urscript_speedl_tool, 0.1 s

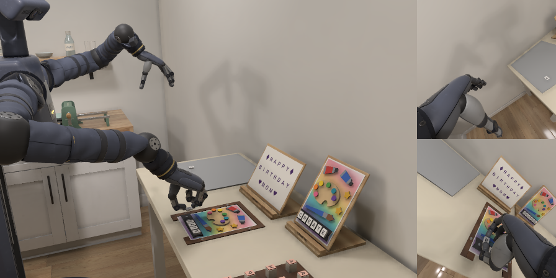R -67 469 900, 0 100 0, 95 0 33, 6, tips 17 32 107, 18 60 108, 7 45 63, -10 43 56, -22 42 51. L -209 215 1455, 0 100 0, -95 0 -30, 96, tips 15 12 123, 21 -106 124, 4 -106 125, -13 -107 122, -28 -104 102. Camera 495, -1 29 96, 100 4 0

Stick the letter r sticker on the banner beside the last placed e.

speedl(in_tool([-0.045, -0.024, 0.038, 0.00, 0.00, 0.00]), a=5) # right
rq_move(255) # right
set_thumb([0.000, 0.000, 0.000]) # right
set_index([0.000, 0.000, 0.000]) # right
set_middle([0.000, 0.000, 0.000]) # right
set_ring([0.000, 0.000, 0.000]) # right
set_little([0.000, 0.000, 0.000]) # right
speedl(in_tool([0.000, 0.000, 0.000, 0.00, 0.00, 0.00]), a=5) # left
rq_move(0) # left
set_thumb([0.000, 0.000, 0.000]) # left
set_index([0.000, 0.000, 0.000]) # left
set_middle([0.000, 0.000, 0.000]) # left
set_ring([0.000, 0.000, 0.000]) # left
set_little([0.000, 0.000, 0.000]) # left
